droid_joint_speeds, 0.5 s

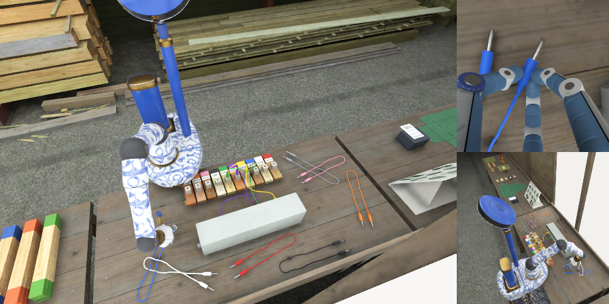R joints 10 49 -1 93 9 65 -69, 451 -38 38, -42 21 -88, 59 81 -8, 6, tips 0 -22 146, 7 1 148, -2 2 145. Torso joints 577. Base. Camera 917 121 1092, -61 17 -77, 30 95 -3

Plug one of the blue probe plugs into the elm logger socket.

[-0.37, -0.61, -0.12, 0.54, 0.29, -0.32, 1.06, 0.89, 0.000, 0.003, -0.001, -0.003, -0.001, -0.004, 0.004, -0.003, -0.005, 0.000, 0.000, 0.000, 0.000]
